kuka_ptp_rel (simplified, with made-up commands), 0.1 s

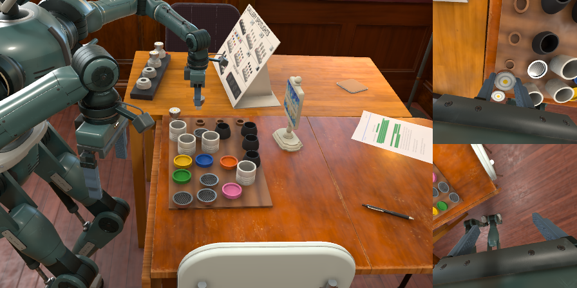R joints 109 67 -83 106 -75 111 -137, 400 -331 319, 1 0 -100, 0 -100 0, 110. L joints 88 72 -97 111 85 -81 51, 412 348 102, 2 1 -100, 21 -98 -1, 38. Torso joints 338. Base. Camera 693 -911 838, -13 80 -58, 98 20 5

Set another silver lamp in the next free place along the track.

R: PTP_REL {A1 -0.03, A2 0.03, A3 -0.02, A4 -0.05, A5 -0.03, A6 -0.03, A7 -0.09}
L: PTP_REL {A1 -0.09, A2 4.39, A3 0.38, A4 1.89, A5 -0.03, A6 -0.31, A7 -2.52}
L: GRIP(0.7)
